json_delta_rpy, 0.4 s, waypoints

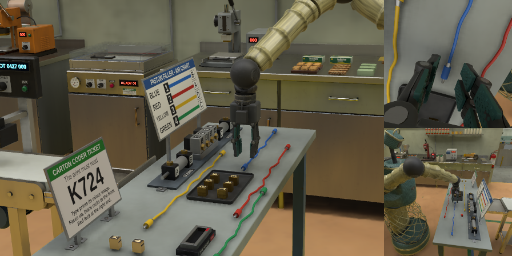R 677 29 59, 0 0 -100, -99 -16 0, 36. Camera -44 1609 617, 48 -84 -27, -87 -49 -3

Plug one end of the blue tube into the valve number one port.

{"arm": {"position": {"x": -0.1, "y": 0.0, "z": -6.0}, "rotation": {"roll": 0.0, "pitch": -0.1, "yaw": -0.1}, "grip": 0.25}}
